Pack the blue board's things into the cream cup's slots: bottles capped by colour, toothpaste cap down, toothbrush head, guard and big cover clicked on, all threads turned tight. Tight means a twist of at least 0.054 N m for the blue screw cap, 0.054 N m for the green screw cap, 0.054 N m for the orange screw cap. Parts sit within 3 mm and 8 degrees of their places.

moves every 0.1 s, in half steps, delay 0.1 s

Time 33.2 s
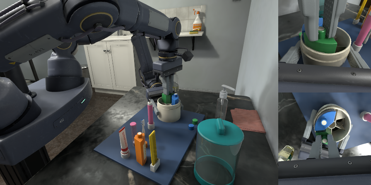C524 R523567397500600501424501435012e477490335 L523581386526526407404500473089e490496471

R497500499500500500516
hold
hold
hold
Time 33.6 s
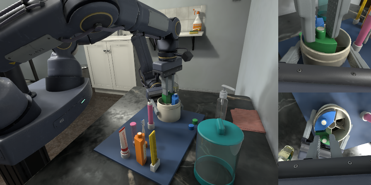C524 R523568397500600501424501435026e477490335 L523581386526526407404500473089e490496471

R499498498
hold
R498478496
R495440493
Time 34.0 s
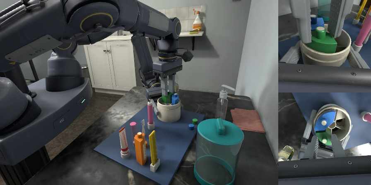C524 R523567397500600501424501435028e477490335 L523581386526526407404500473089e490496471

R486422473
R469430439
R457458405
R449480392500502500500e459466396
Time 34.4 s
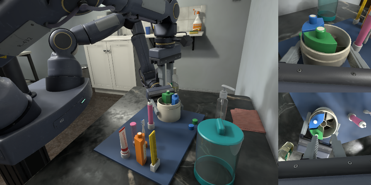C524 R519554388501600501424501435028e474482328 L523581386526526407404500473089e490496471

R445496384
R445502382
R445502382499502503500
R443500383
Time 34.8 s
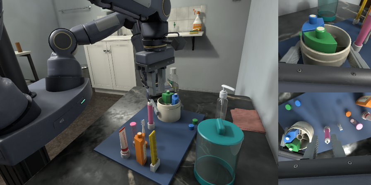C524 R508553364501600501424501435028e463475306 L523581386526526407404500473089e490496471

R446502386
R447504388e421480429
R455520406498502501500e439494444
R471546443
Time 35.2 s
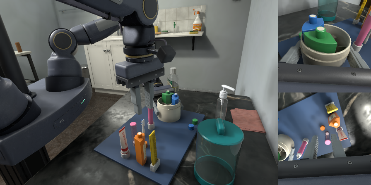C524 R498554341500600500423501436028e447469290 L523581386526526407404500473089e490496471

R487552475
R495528493
hold
R498498501
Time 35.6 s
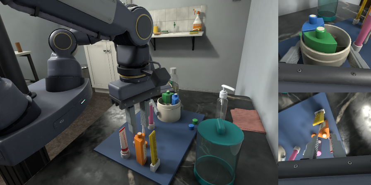C524 R495562336500600500423500437028e444471285 L523581386526526407404500473089e489496471

hold
hold
hold
hold
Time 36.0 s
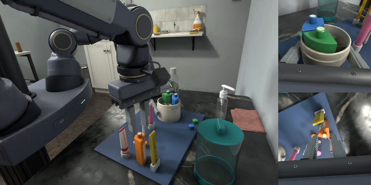C524 R495562336500600500423500437028e444471285 L523581386526526407404500473089e490496471

R501500502
hold
R498498501
hold
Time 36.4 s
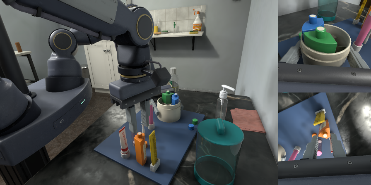C524 R496562336500600500423500437028e445471286 L523581386526526407404500473089e490496471

R497502499
R497524499
R496544500
R496534500502500499500
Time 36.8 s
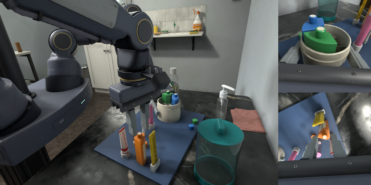C524 R495565336500600500423500437028e445472285 L523581386526526407404500473089e489496471

hold
hold
R498498501
R498500501499500498479
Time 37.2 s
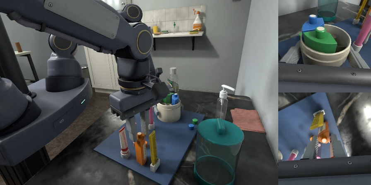C524 R495568336500600501423500437028e447474285 L523581386526526407404500473089e490496471

hold
R497498499500500500500
hold
R500498500
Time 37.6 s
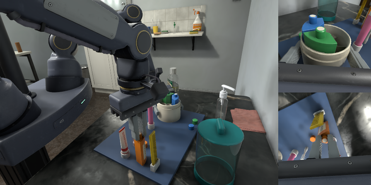C524 R495568336500600500423501437012e447474285 L523581386526526407404500473089e489496471

hold
R498492501
R498458501
R499420503500496500500
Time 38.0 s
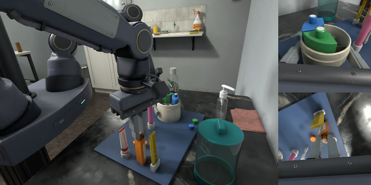C524 R495567336500600500423500437012e447474285 L523581386526526407404500473089e490496471

R502396510500484500500e473466507
R505394522500466500500e484474509
R513406540500438500500e509492516
R520432557498414501500e536510522
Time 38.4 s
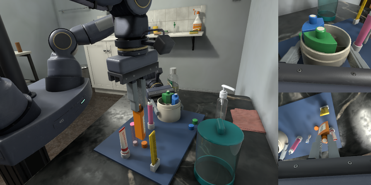C524 R496547339500600500434501425012e441467286 L523581386526526407404500473089e490496471

R524454566498398501500e553526527
R526468569500392500500e558532529
R526474569500392500500e560534533
R526474569500392500500e559532540
